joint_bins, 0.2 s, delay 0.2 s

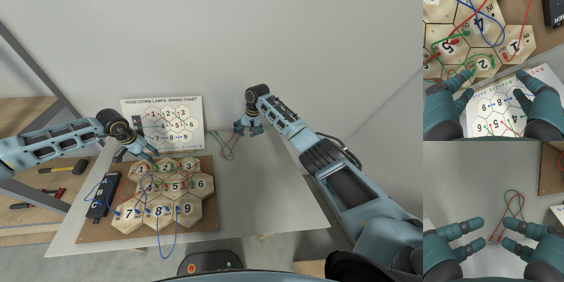R joints 64 23 -50 58 53 -98 -57, 605 -220 172, 2 -1 -100, 16 99 0, 24, tips 18 -20 109, 19 20 109, -19 20 109, -19 -20 109. L joints 89 56 -101 101 -97 68 106, 520 243 176, 18 -8 -98, 50 87 3, 73, tips 19 44 131, 19 -44 131, -19 -44 131, -19 44 131. Torso joints 772. Base. Head -5 48. Camera 133 -6 670, 66 -6 -74, -9 -100 0

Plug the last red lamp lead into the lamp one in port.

128 128 128 128 128 128 128 56 128 128 128 128 128 128 128 128 128 128 128 128 133 124 134 138 140 139 100 166 128 128 128 128 128 128 128 128 128 128 128 128 128 128 128 128 128 128
